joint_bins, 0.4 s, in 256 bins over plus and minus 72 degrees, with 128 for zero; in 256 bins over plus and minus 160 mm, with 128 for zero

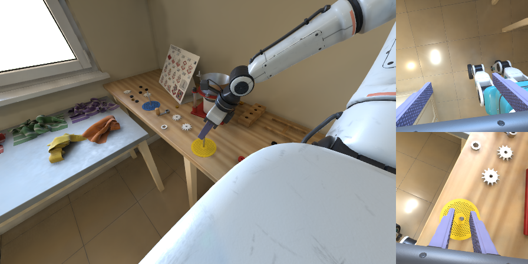R joints -1 131 -20 132 103 -27 20, 390 -362 87, 39 11 -92, 27 -96 0, 32. L joints 3 125 39 123 -37 99 -131, 257 270 308, 0 0 -100, 0 -100 0, 128. Torso joints 391. Base. Head -46 43. Camera 128 -60 465, 51 -52 -68, -72 -70 0

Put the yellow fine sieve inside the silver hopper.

125 128 128 128 125 130 131 64 128 128 128 128 128 128 128 255 128 128 128 128 128 128
